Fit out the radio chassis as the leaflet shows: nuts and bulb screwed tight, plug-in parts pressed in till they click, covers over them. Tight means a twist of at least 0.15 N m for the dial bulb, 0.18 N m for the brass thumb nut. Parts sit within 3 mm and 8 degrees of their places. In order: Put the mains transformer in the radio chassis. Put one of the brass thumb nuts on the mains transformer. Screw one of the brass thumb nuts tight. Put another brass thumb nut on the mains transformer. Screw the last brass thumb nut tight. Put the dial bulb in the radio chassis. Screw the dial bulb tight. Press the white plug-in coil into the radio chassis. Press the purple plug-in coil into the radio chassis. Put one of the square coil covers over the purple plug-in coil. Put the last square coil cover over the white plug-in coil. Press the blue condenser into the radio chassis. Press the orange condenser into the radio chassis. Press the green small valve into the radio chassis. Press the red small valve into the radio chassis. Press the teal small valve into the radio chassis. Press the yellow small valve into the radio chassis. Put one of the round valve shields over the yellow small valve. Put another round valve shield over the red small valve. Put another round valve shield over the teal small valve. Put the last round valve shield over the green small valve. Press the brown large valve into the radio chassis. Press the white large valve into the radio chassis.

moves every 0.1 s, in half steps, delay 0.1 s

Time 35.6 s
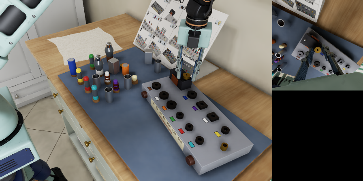C541 R544613408500600500600500495038e467517376

R500500500502392500500
R500500500500394500500
R500500500500396500500
R500500500500416500500
R500500500500442500500
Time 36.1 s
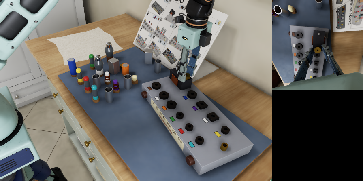C541 R544613408500600501559499581038e470517370

R498500500500472500500
R500500500500492500500
hold
R500500500500500500462
hold
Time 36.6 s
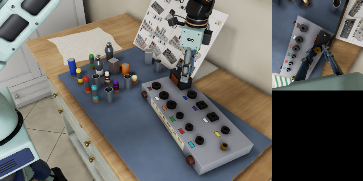C541 R544613408500600501542499591038e470517369

hold
hold
R500500500
hold
R500500500500508500500
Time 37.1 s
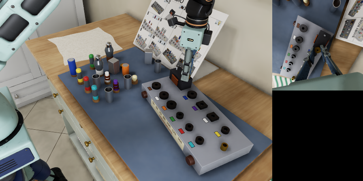C541 R544613408500600501542499591024e470517369

R500500500500544500500e491498516
R500500500500582500500
R500500500500600500500
R500500500500602500500
R500500500500604500500
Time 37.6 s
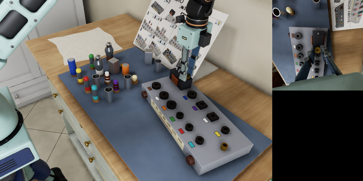C541 R544613408500600501587499550024e468516374

R500500500500602500500
R500500500500604500500
R498500500500602500500
R498500500500604500500
R498500500500602502500
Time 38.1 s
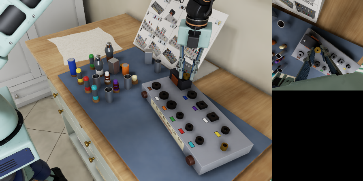C541 R544614408501600501589500455024e465517379

R498500500500602502500
R498500500500604502500e488508529
R498500500500606502500
R498500500500602502500
R498500500500604502500
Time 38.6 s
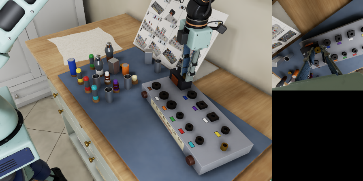C541 R544614408501600501513501401024e462519386

R498500500500604502500
R498500502500604502500
R498500502500602502500
R498500502500602502500
R498500502500604502500
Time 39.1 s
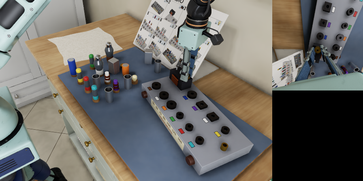C541 R544614408501600501419501442024e460521391

R498500502500604502500
R498500502500602502500e493520526
R498500502500604502500
R498500502500602502500
R500500502500602502500
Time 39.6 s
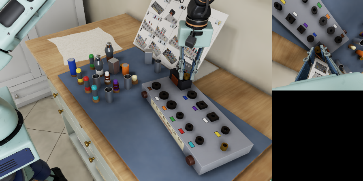C541 R544614408501600501404500526024e458525397

R500500502500604502500
R500500502500606502500
R500500502500594500500
R500500502500560500500
hold
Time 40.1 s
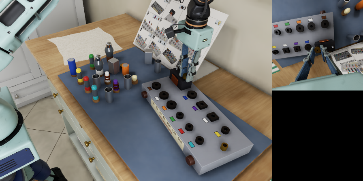C541 R544614408501600501462500592024e457529401

hold
R500500502500500500500
hold
hold
R500500502500498500514
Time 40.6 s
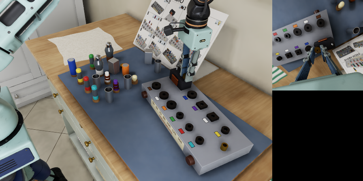C541 R544614408501600501466500594024e457529401

hold
hold
R500500498500500500500
R502500498500492500500
R502500498500456500500
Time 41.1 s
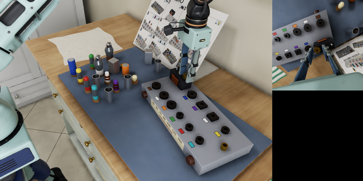C541 R544614408501600501463499593038e457529401

R500500500500414500500e505490488
R500500498500396500500
R500500498500394500500
R500500500500392500500
R500498500500392500500
